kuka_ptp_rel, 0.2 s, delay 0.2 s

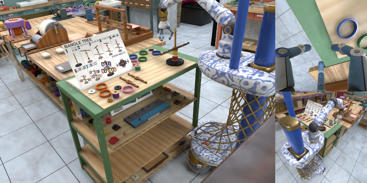R joints 1 50 1 68 -2 65 -34, 634 -10 954, -5 -3 -100, 82 56 -5, 61, tips 0 -38 140, 33 19 140, -33 19 140. Torso joints 578. Base. Camera -639 1311 1560, 68 -53 -51, -65 -76 -7

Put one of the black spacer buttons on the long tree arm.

PTP_REL {A1 -1.78, A2 8.86, A3 1.53, A4 -14.44, A5 -1.09, A6 4.65, A7 -5.18}
GRIP(60.7)
